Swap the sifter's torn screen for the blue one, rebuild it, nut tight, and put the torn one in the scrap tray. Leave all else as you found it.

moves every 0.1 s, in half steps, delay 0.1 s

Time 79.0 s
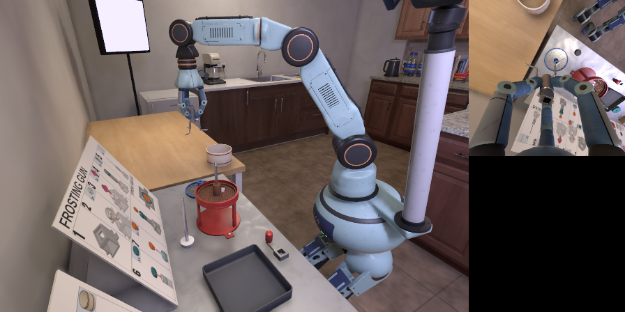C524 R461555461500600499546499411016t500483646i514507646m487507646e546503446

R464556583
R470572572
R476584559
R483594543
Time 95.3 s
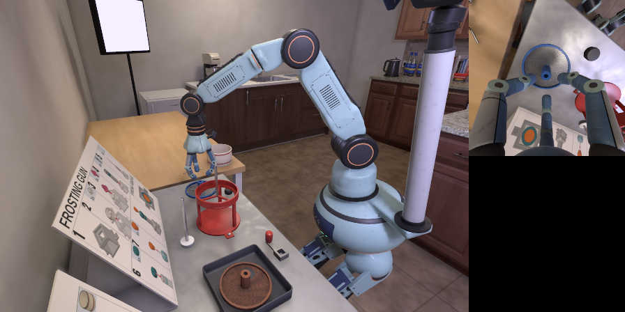C524 R467605444500600500546500411042t500471647i525514646m475514647e545504440

R500502500
R498514501
R499528503
R499540503502500499500
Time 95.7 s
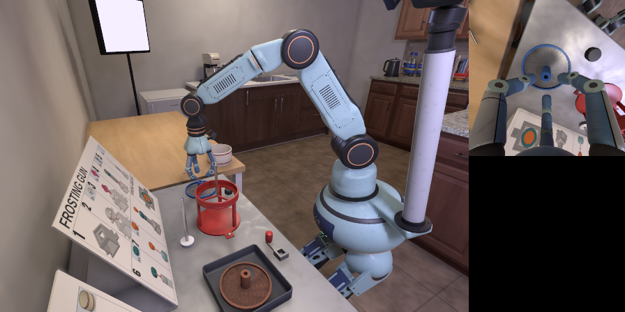C524 R467607444500600500546500411042t500471647i525514646m475514647e545504440

R498544501
R500540500500500500500
R500528500
R500514500
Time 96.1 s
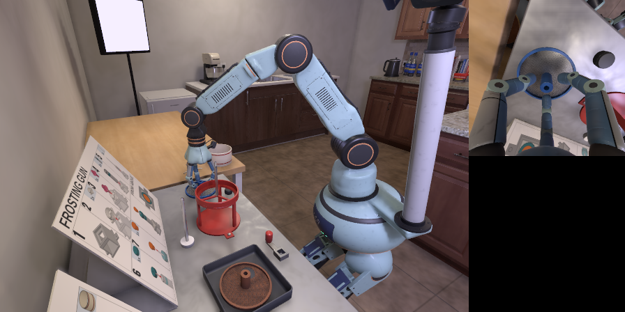C524 R467615444500600500545500411042t500471647i525514646m475514647e541507441

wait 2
R500500500
Rt500506500i496498501m505497500
hold
Rt500506500i496498500m505497500
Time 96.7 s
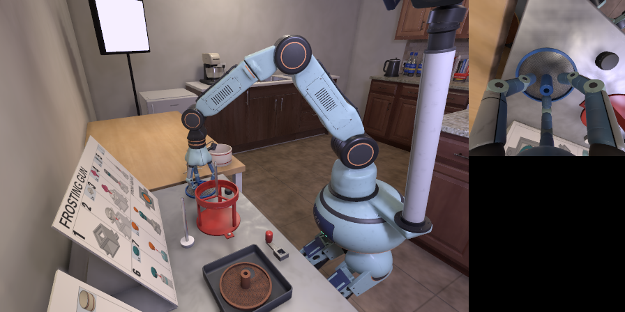C524 R467617444500600500545500411040t500472647i525514647m475514647e541507441

Rt500506500i494497500m506497500
Rt500506500i494497500m505497500
Rt500506500i495497500m506497500
Rt500506500i494497500m506497500
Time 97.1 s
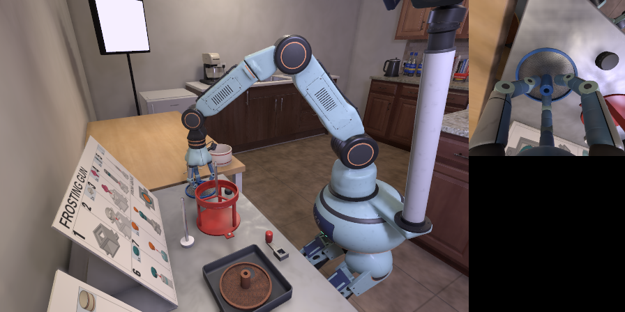C524 R467617444500600500545500411025t500481647i519511647m482510647e541507441

Rt500506499i494497499m506497499
Rt500502499i497499499m503498499
Rt500506496i492495495m509495494
Rt500511494i486492491m515491491
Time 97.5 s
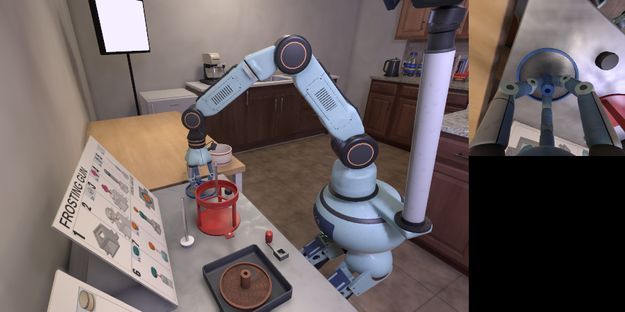C524 R467616444500600500545500411019t500484647i516509648m485509648e541507441

Rt500514493i483490490m518490489
R500496500
R500482500
R500462500t500510495i485492492m515492492
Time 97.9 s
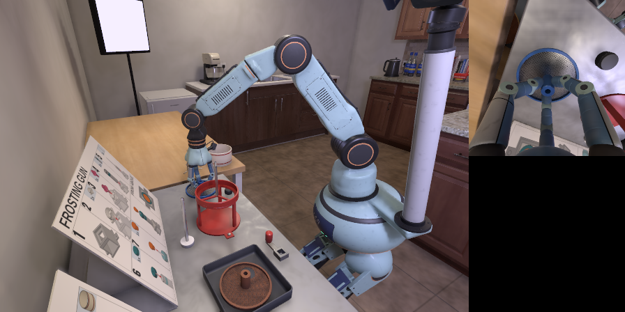C524 R467616444500600500545500411016t500485646i515508646m486508647e541507441

R500436500t500508496i488494494m513494493
R500414500
R500400500
R500392500t500509496i487493493m514493493
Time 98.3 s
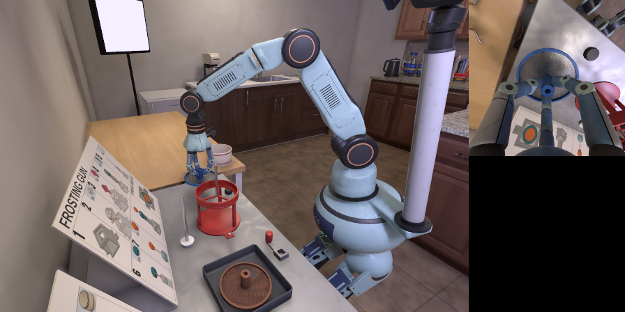C524 R467604444500600500546500411017t500485646i515508646m486508647e546503440

R499388498t500511495i485492492m515492492
R502388495t500512494i484492491m517492491
R507394484i483491490m518491490
R512398471t500512494
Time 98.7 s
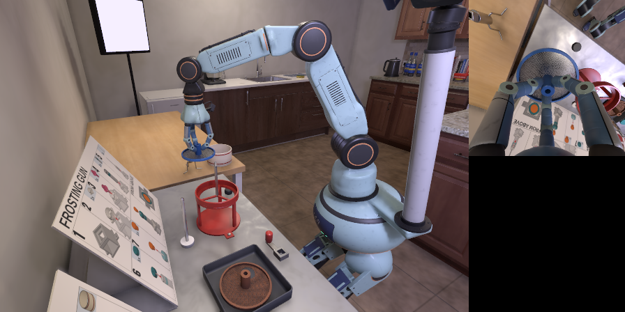C524 R468577443500600500546500411016t500485646i515508646m486508647e553499440

R521410451
R529426433
R535450415
R542472404
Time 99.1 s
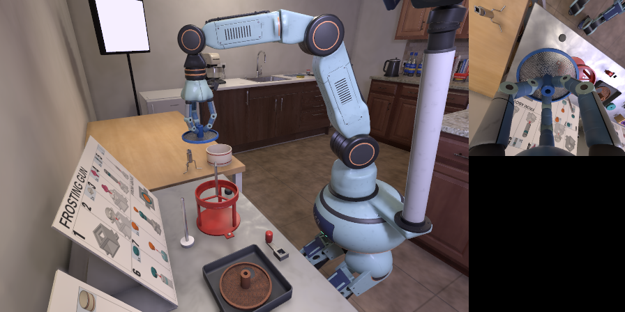C524 R473558432500600500546501411016t500485646i515508646m486508647e559496438

R544488399
R544500399
R542514404
R534524418
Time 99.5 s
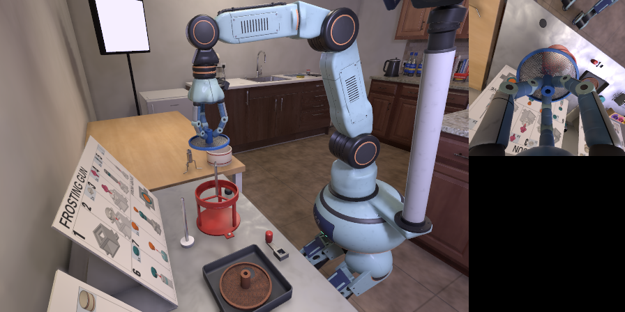C524 R482557410500600501546501411016t500485646i515508646m486508647e566493434

R521536449
R509540479
R501526497
R500508500
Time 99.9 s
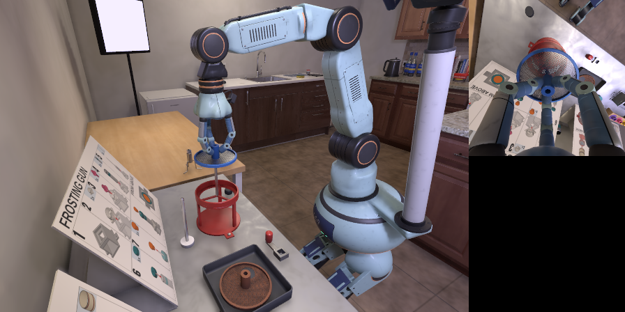C524 R486564401500600500546500411016t500485646i515508646m486508647e567493432

hold
hold
R498502501
R496506501
R496512501
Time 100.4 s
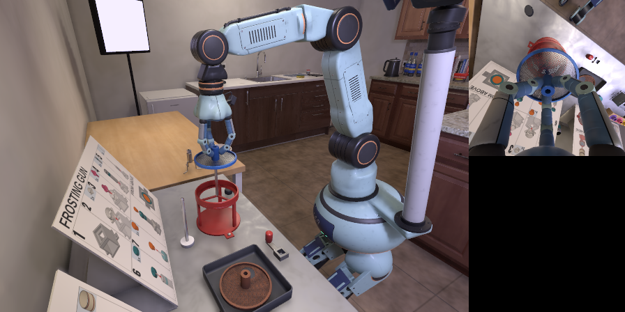C524 R486564401500600500546500411016t500485646i515508646m486508647e567493432

R498518501
R500528500
R501538502
R501550502m518492490
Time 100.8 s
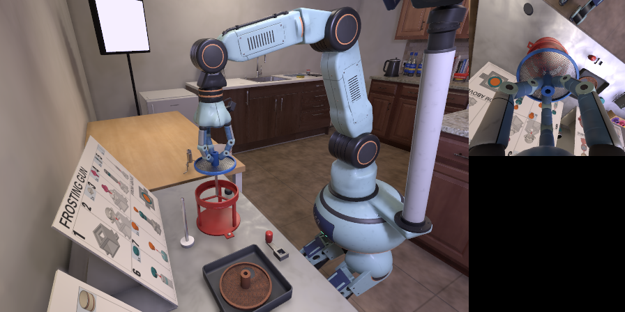C524 R486568401500600500546500411016t500485646i515508646m486508647e566493432

R500558500
R499562498
R500562500
R500558500t500510496i485493493m516494492
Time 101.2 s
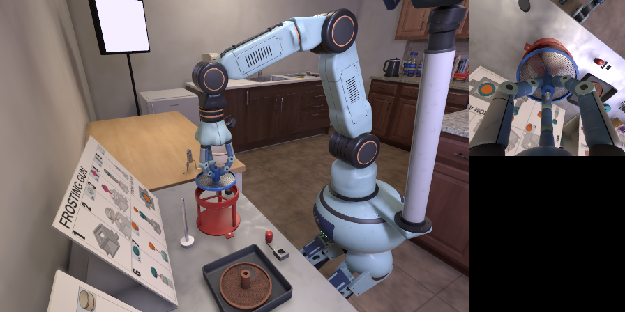C524 R486582401501600500546500411016t500485646i515508646m486508646e564494431

R500552500t500509496i486494493m514495493
R500542500t500510495i484493492m516493492
R500528500t500508496i486494493m513494493
R500512500
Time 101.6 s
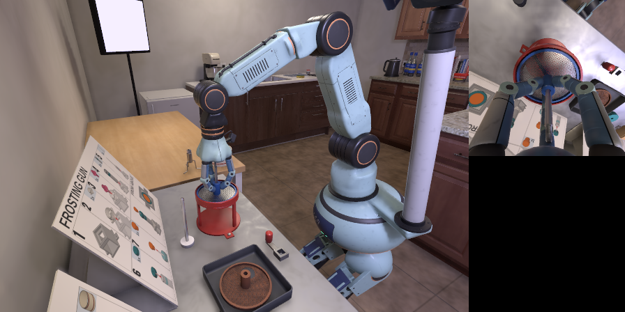C524 R486593401500600500546500411016t500485646i515509647m486508647e561496430

R500504500
Rt500509496i485493492m515493492
Rt500511495i483492491m517493491
Rt500508496i487494493m513494493
Rt500503499i495498498m505498498
Rt500499500i501501500m499501500
Rt500497500i503502500m497502500
Rt500495500i504502500m496502500
Rt500486500i510506500m489506500
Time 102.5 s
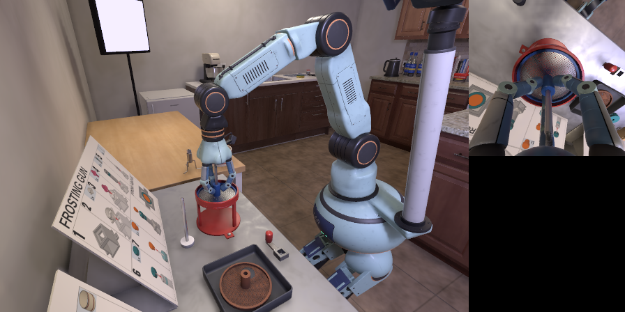C524 R486593401500600500546500411020t500484646i517510647m484509647e560496430

Rt500488500i508504500m491505500
Rt500493500i505503500m494503500
Rm498501500
hold
hold
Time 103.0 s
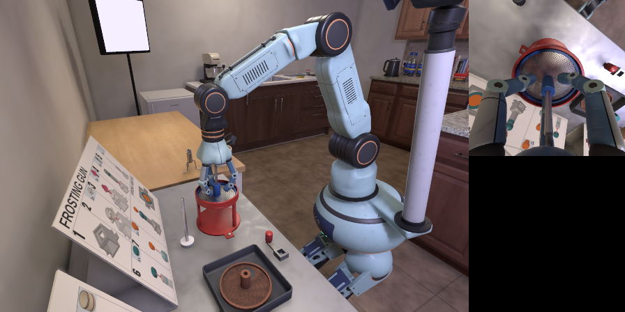C524 R486594401500600500546500411041t500472646i525514647m475514647e560496430

hold
R500486500
R500470500
R502452499
R500440500
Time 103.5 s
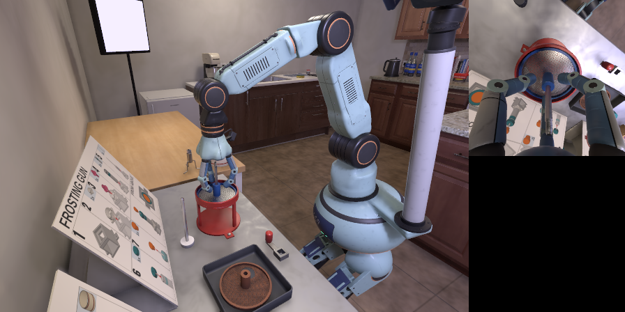C524 R486591401500600500546500411041t500472646i525514647m475514647e561495430

R500434500
R500434500
R500432500
R500434504
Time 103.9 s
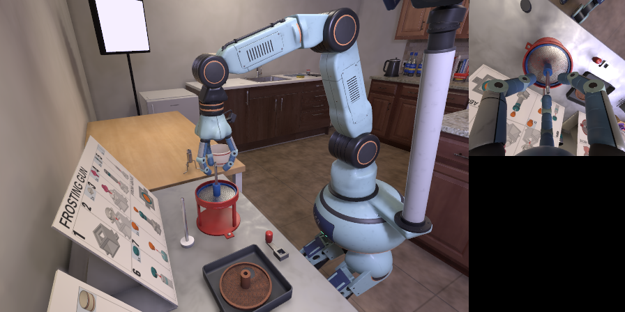C524 R486575401500600500546500411041t500472646i525514647m475514647e565494432

R491436521
R481440544
R469464575
R460488595
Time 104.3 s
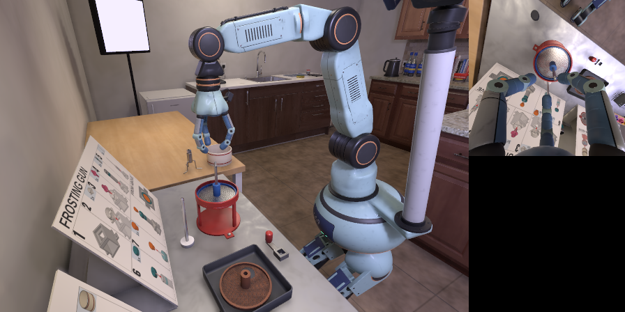C524 R484563406500600500546500411041t500472646i525514647m475514647e566493433

R457500603
R458500605
R458500605
R456500606
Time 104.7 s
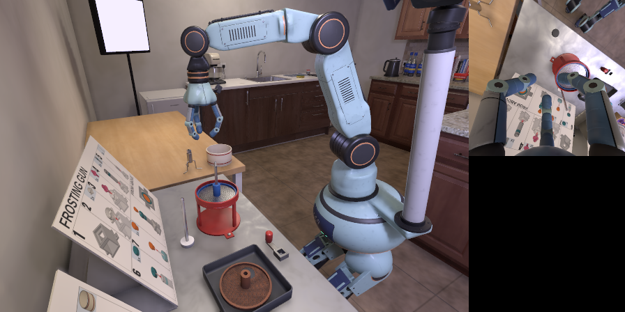C524 R474561430500600499546499411041t500472646i525514647m475514647e561495436

R456502606
R457502608
R458502605
R459504602
